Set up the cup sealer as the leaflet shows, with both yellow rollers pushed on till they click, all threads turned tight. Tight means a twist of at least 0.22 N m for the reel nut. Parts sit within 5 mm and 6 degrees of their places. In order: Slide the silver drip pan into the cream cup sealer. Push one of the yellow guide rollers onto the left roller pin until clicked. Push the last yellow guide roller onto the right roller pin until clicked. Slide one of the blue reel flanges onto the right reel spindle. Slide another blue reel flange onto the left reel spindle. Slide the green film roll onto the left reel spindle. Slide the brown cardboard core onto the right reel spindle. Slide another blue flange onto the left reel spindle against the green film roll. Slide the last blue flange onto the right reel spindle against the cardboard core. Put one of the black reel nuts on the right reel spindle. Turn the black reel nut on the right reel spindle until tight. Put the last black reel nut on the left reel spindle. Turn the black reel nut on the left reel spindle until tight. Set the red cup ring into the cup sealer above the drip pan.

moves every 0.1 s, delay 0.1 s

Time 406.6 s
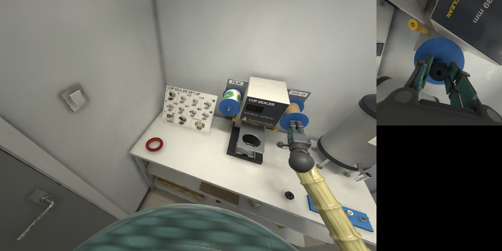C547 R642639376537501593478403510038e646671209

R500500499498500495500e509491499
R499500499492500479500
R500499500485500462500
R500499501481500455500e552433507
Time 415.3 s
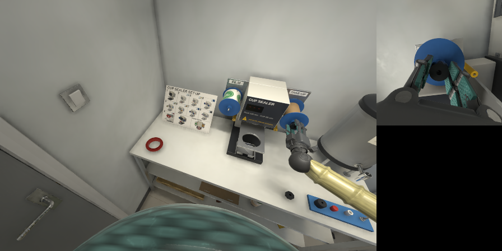C547 R643639376537501593445581521039e675628216

R500500499520501548500e462572481
R500500499520501547500e456571486
R500500499520502546500e450571491
R500500499519502546500
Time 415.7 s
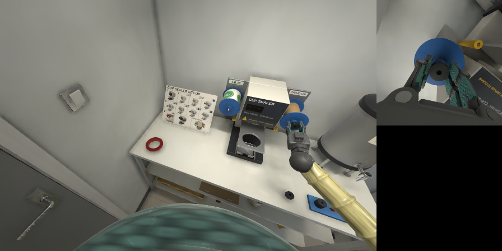C547 R643639376537501593408516536039e658658210

R500500499520501548500e468538499
R500500499520502549500e487515501
R500500499519501549500e495505501
R500500499519501549500e498502501
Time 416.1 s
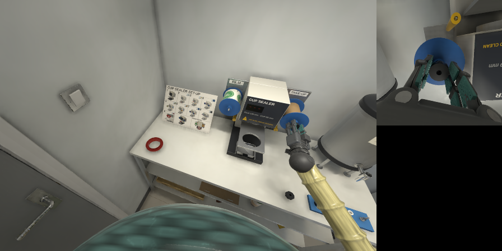C547 R643639376537500593425441530039e649668209

R500500499519501547490e499501500
R500500499520501548500e499501500
R500500499520501549500e498502500
R500500499520500548500e497503499
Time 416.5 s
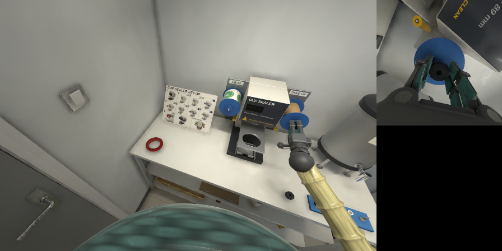C547 R643639376538501593487401507038e649668210

R500500499521501547500e497503499
R500500499521501548500e496504500
R500500500520501548500e495505500
R500500499520501548500e494506500
